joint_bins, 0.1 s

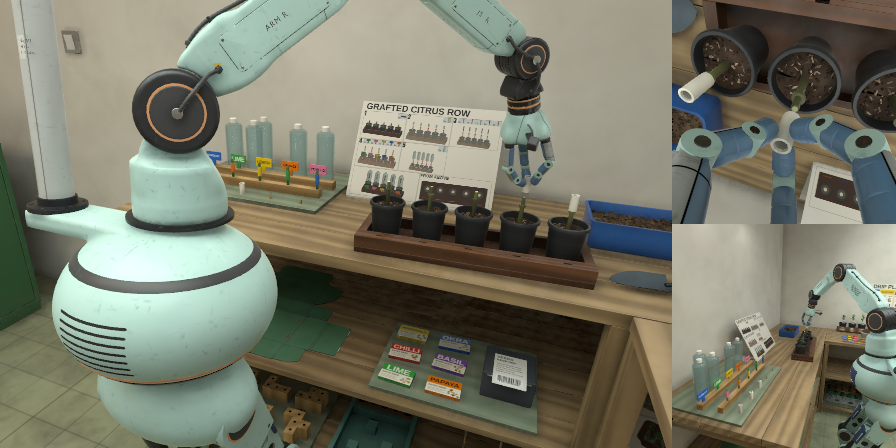R joints 51 43 75 9 41 -126, 432 -519 190, 21 -20 -96, 35 93 -12, 11, tips 0 -13 146, 12 7 146, -12 7 146. Torso joints 306. Base. Camera -594 -481 474, 86 33 -39, 36 -93 2

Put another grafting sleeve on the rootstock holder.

127 128 129 122 126 133 0 128 128 128 128 128 128 128 128 128 128 128 128 128
